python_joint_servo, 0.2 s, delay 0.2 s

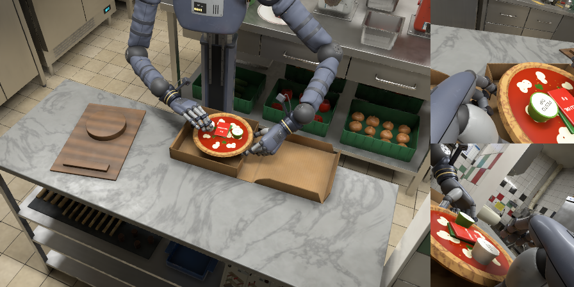R joints 13 15 -36 102 61 -28 -40, 508 69 86, 39 58 -71, 40 59 70, 84, tips 15 -3 125, 21 96 126, 4 96 126, -12 97 122, -28 98 106. L joints 16 53 -28 89 106 -43 -2, 523 239 50, -12 -76 -64, -99 16 0, 53, tips 13 0 125, 15 -93 125, 6 -44 74, -10 -40 65, -21 -39 59. Torso joints 769. Base. Camera 1566 334 1149, -68 -14 -72, -21 98 1
right.servo_j([0.225, 0.260, -0.620, 1.777, 1.060, -0.485, -0.697])
right.gripper.move(0.084)
right.move_thumb(0.015, -0.003, 0.125)
right.move_index(0.021, 0.096, 0.126)
right.move_middle(0.004, 0.096, 0.126)
right.move_ring(-0.012, 0.097, 0.122)
right.move_little(-0.028, 0.098, 0.106)
left.servo_j([0.286, 0.917, -0.494, 1.551, 1.846, -0.753, -0.027])
left.gripper.move(0.053)
left.move_thumb(0.013, 0.000, 0.125)
left.move_index(0.015, -0.093, 0.125)
left.move_middle(0.006, -0.044, 0.074)
left.move_ring(-0.010, -0.040, 0.065)
left.move_little(-0.021, -0.039, 0.059)
torso.move(0.769)
base.move(0.000, 0.000, 0.000)

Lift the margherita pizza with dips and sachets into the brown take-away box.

right.servo_j([0.254, 0.213, -0.616, 1.745, 0.868, -0.632, -0.547])
right.gripper.move(0.081)
right.move_thumb(0.016, 0.000, 0.125)
right.move_ring(-0.012, 0.096, 0.122)
left.servo_j([0.272, 0.880, -0.493, 1.503, 1.850, -0.751, -0.085])
left.gripper.move(0.054)
left.move_thumb(0.015, 0.000, 0.125)
left.move_middle(0.006, -0.044, 0.073)
left.move_ring(-0.010, -0.040, 0.064)
left.move_little(-0.021, -0.039, 0.058)
